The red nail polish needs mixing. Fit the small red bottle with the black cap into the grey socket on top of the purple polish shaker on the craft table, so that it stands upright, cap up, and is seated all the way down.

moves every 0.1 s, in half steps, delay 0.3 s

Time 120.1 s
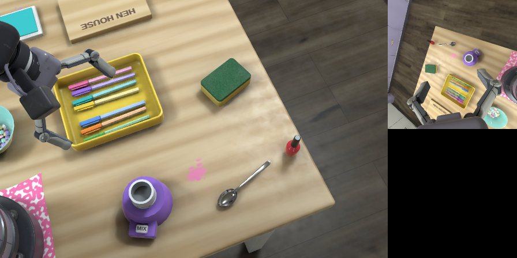C566 R461617310546589498450524417092

hold
R507506501
R518514506497498499500
R537528511494494496500
R559544517493492494500
R574554521493490494500
R578560521491488495500
R580560521491486495500
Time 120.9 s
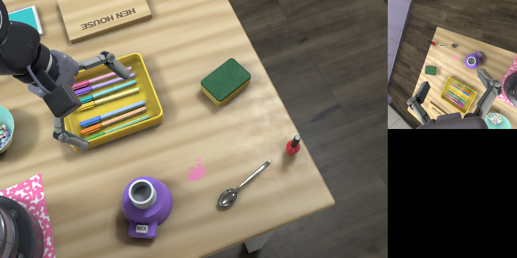C566 R469623313548588496453522414092

R580560521493486494500
R580562521492486492500
R582562520492486490486
R581564518492484490500
R579564517491482489472
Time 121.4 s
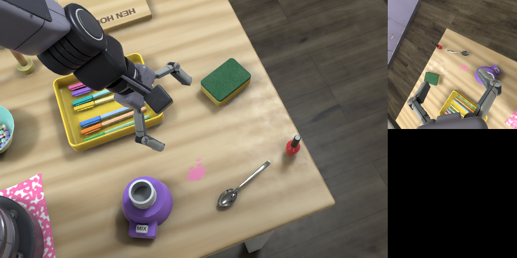C566 R491640319553585496465517408092

R579566517490482487500
R579566517490480487470
R578568515488478488500
R577570513488476486500
R569564510489476483500
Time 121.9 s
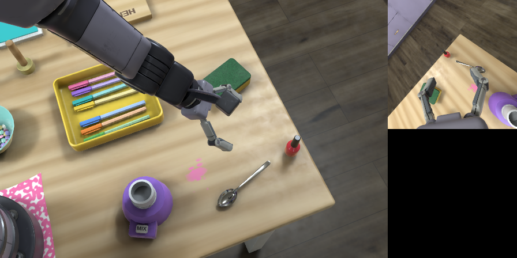C566 R512658324561579498483511402062

R558556508489478483500
R542540506490482487500
R525524503492488492500
R513512501
R504504500499498498500
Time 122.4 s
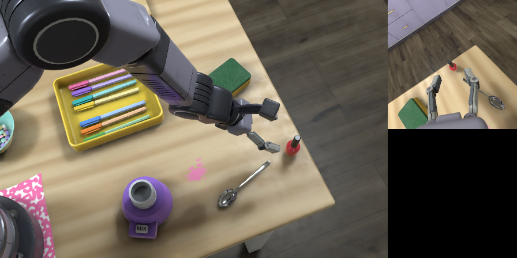C566 R528673326570571503502502400050

hold
hold
R503500501
R510508502
R519518503
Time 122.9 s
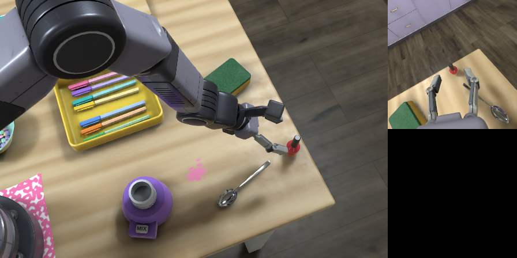C566 R530675327572570504506500400050

R528530506
R535536507
R533538506
R528534504502500499485
R520524500
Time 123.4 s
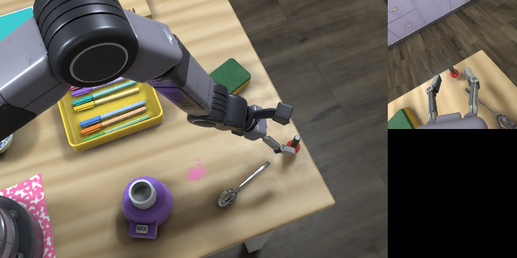C566 R536681328572570504506500400050

R513514499
R506506500
hold
hold
R500500500500500500466
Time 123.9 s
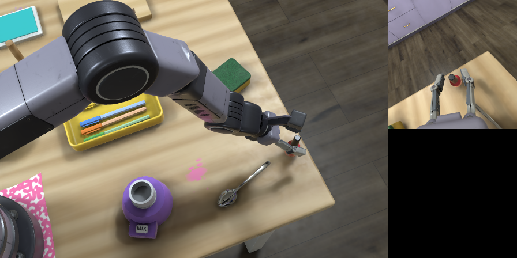C566 R541687328572570505506501400035

hold
hold
hold
hold
hold
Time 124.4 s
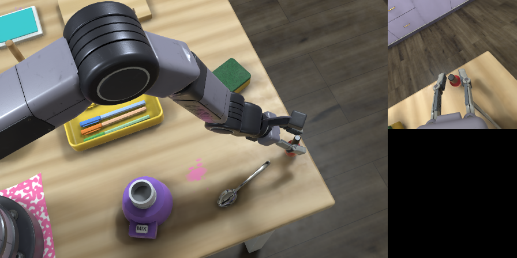C566 R541687328572569505506501400020

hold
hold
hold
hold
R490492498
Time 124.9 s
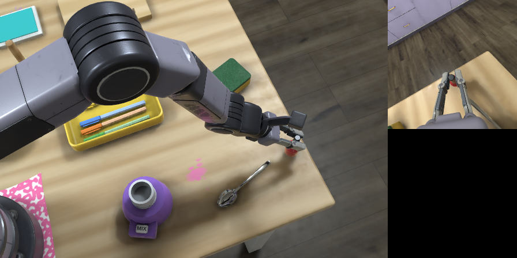C566 R541687328572569505506501400012

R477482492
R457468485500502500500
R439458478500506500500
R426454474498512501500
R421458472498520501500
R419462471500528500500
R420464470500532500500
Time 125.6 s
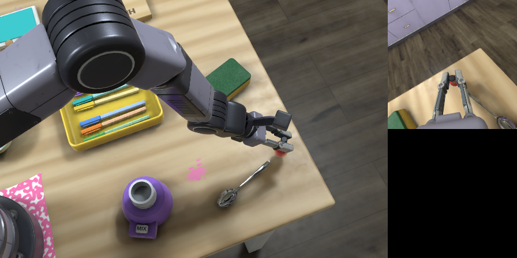C566 R530679324572569503503501400013

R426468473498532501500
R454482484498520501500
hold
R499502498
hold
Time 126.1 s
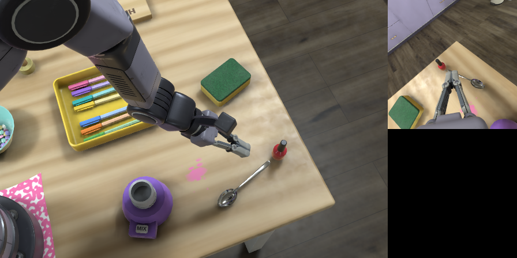C566 R510670317570569485478500402000

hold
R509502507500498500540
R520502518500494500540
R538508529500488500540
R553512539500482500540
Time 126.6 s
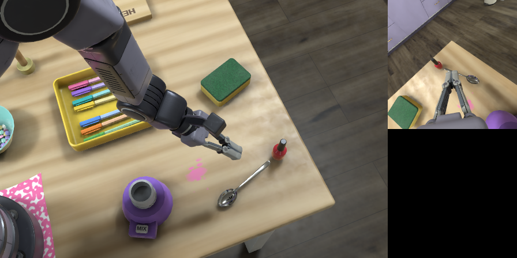C566 R509670316570569484477500403000

R553516534500480500540
R543518525500480500500
R528514514500484500500
R515510505500490500500
hold
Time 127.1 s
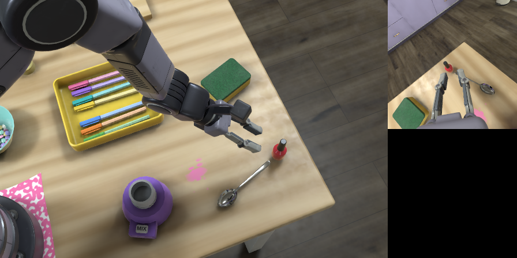C566 R521673325572569493491500400031

R500502500502498499500
hold
hold
R509510501
R519522503
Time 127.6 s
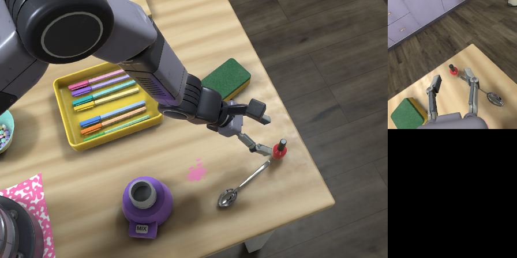C566 R524675326572569499498500400050

R528534504
R533540501
R532540499
R529536501500500500485
R520526502
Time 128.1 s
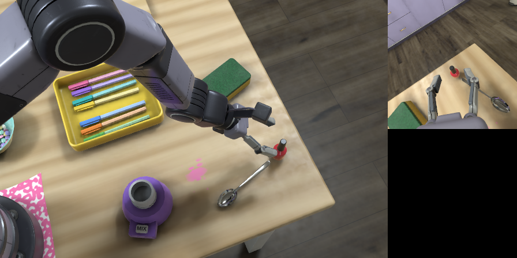C566 R528680327572569499498500400049

R513516499
R506506500
hold
hold
R500500500500500500466
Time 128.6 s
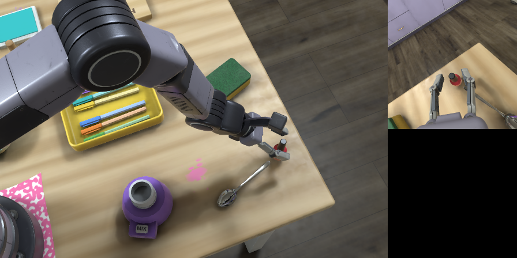C566 R534687327572569498498500400035

hold
hold
hold
hold
hold
hold
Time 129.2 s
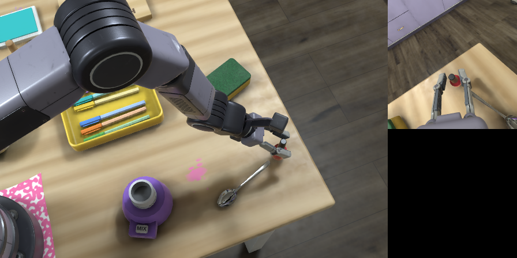C566 R534687327572569498498500400019

hold
hold
hold
R492488497
R480476493
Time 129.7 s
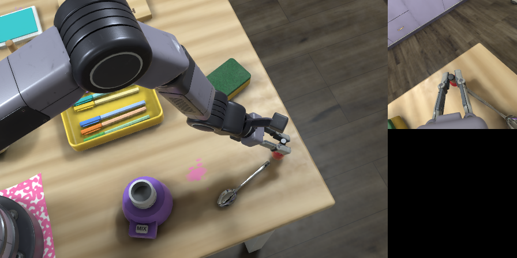C566 R534687327572569498498500400012

R462462486500504500500
R443452478500510500500
R428450474498518501500
R421454472498526501500
R418460469500532500500
R417464467500534500500
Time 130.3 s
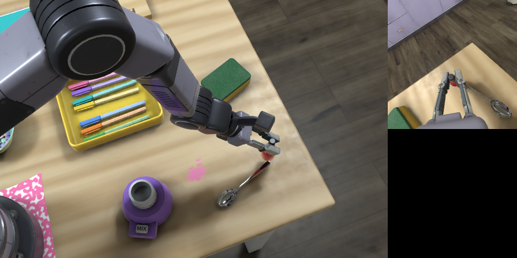C566 R526680324572569496495500400012

R417468467498534501500
R416470470498536501500
R415472468500536500500
R415476468500536500500
R413480467498534501500
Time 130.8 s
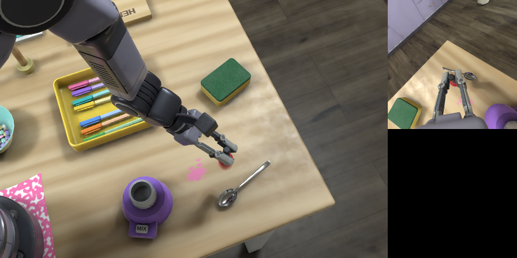C566 R502668314567569474464500407012

R411482468498532501500
R418490469500528500500
R428498474500522500500
R451504481
R471506488500504500500
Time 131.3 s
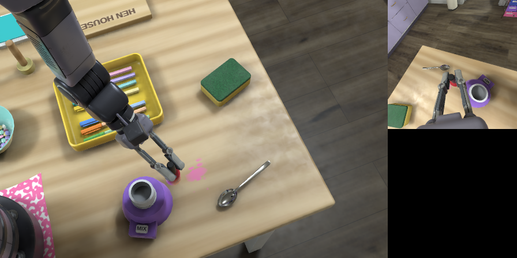C566 R479662305557569455438500421012

R485504495
hold
hold
hold
R501506502
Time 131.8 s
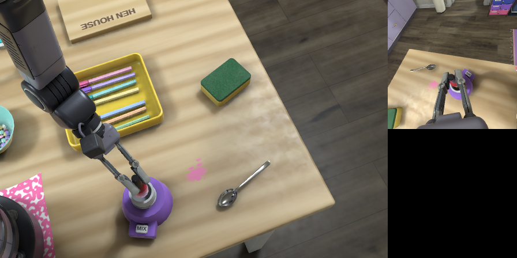C566 R469663302553569451432500426012

R501514502
R499520503
R498526501
R500528500
R500526500
R500522500
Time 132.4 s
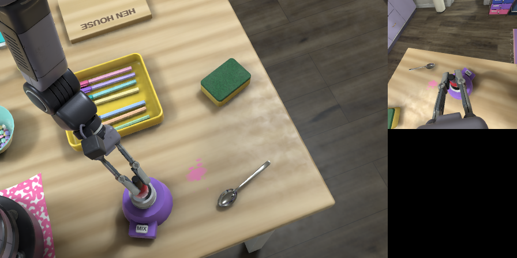C566 R469667302553569451432500426012

R500518500
R500512500
R500508500
R500504500
hold
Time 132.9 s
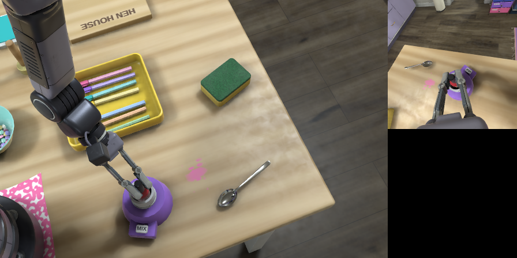C566 R469673302553569451432500426012

hold
R500500500
hold
hold
hold
R500500500500500500516
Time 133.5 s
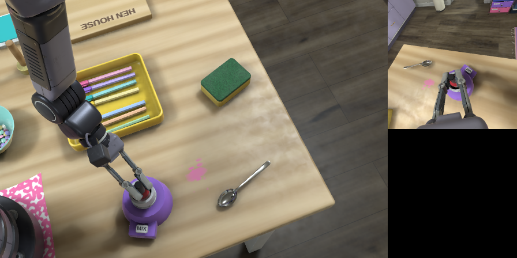C566 R469673302553569451432500426012

hold
hold
hold
hold
hold
R498498501500500500536
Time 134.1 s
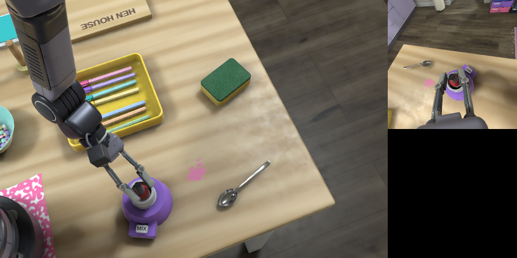C566 R469673302553569451432500426028

R495492504
R491484510
R485470515
R478456520
R474446526
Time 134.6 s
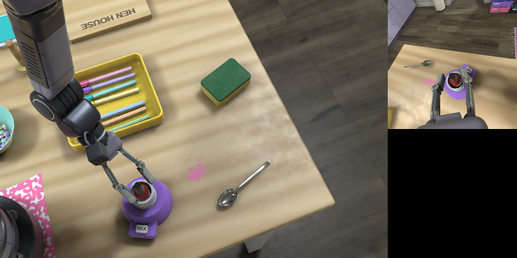C566 R468672303553569451432500426041

R471444529
R470444528
R475450523
R483464516
R491480510
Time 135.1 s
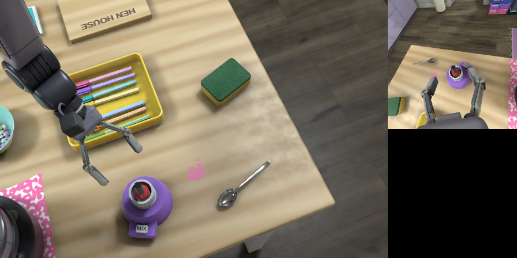C566 R461659309553569451432500426064

R496492506
hold
hold
hold
hold
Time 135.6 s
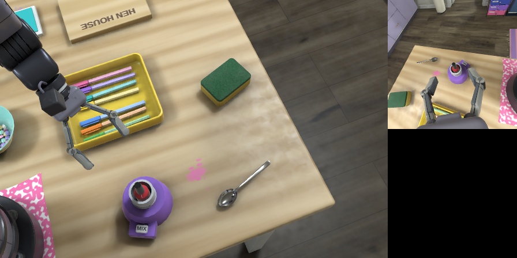C566 R458652312553569451432500426064

hold
hold
hold
hold
hold
